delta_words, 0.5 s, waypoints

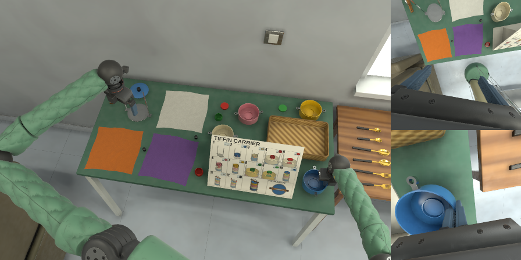R 564 1625 647, 1 100 0, 99 -1 -14, 3. L -342 1148 802, 0 100 0, 84 0 -55, 110. Base. Camera 1672, -4 86 51, 100 5 0

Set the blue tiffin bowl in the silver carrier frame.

R left 1 up 205 away 1 tipaway 0 close 3 L right 0 tipaway 0 B500500500
